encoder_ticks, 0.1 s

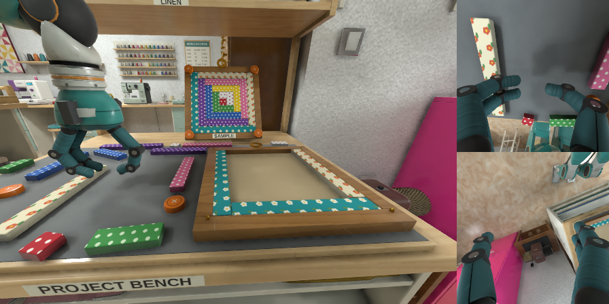R joints 97 126 -43 118 126 -108 -61, 294 -419 334, 0 0 -100, 0 100 0, 126, tips 0 -75 146, 12 74 147, -12 74 147. L joints 102 98 -93 134 -93 70 -10, 358 319 50, -1 3 -100, 37 -93 -3, 35, tips 0 26 130, 12 -25 131, -12 -25 131. Torso joints 409. Base. Head 18 22. Camera 188 28 195, 88 28 -37, 30 -95 0
3148,3478,1560,3391,3486,814,1351,126,0,-75,146,12,74,147,-12,74,147,3206,3166,988,3578,987,2839,1940,35,0,26,130,12,-25,131,-12,-25,131,409,0,0,2048,2249,2298

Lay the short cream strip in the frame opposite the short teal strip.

3148,3477,1561,3390,3485,812,1351,126,0,-75,146,12,74,147,-12,74,147,3165,3270,977,3585,981,2807,1838,35,0,27,130,12,-25,130,-12,-26,131,409,0,0,2048,2249,2298
